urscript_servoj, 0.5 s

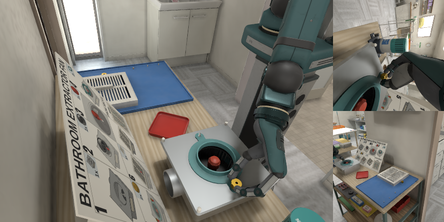R joints -40 44 102 -16 -55, 569 402 103, 61 -13 -78, 15 99 -5, 17, tips 14 29 125, 21 62 125, 4 60 125. Torso joints 713. Base. Camera 837 544 496, -38 -67 -64, -89 45 5
servoj([-0.6971, 0.7703, 1.7839, -0.2778, -0.9678])
rq_move(209)
set_thumb([0.014, 0.029, 0.125])
set_index([0.021, 0.062, 0.125])
set_middle([0.004, 0.060, 0.125])
set_torso([0.713])
set_base([0.000, 0.000, 0.0000])

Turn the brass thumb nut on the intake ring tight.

servoj([-0.6486, 0.7961, 1.6205, 0.0475, -0.1676])
rq_move(254)
set_thumb([0.016, 0.045, 0.120])
set_index([0.020, 0.052, 0.122])
set_middle([0.004, 0.059, 0.124])
set_base([0.000, 0.000, -0.0001])
